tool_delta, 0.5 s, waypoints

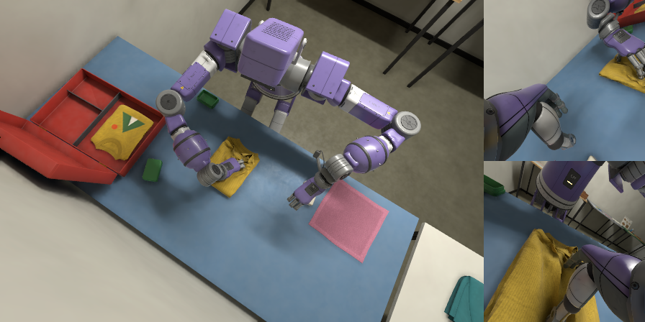R 22 1074 323, 0 100 0, 78 0 62, 96, tips 15 -12 123, 21 96 126, 4 106 125, -13 107 121. L 289 956 190, 1 100 -1, 76 0 65, 44, tips 15 -18 124, 21 -77 125, 4 -76 125, -13 -77 121. Base. Camera 1899, 7 94 32, 100 -8 0

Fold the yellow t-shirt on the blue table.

R500500501501501516500t500500501i501498501m501500500r500499500 L500500500500501499501t500500500i500500500m500500500r500500500 B500500500
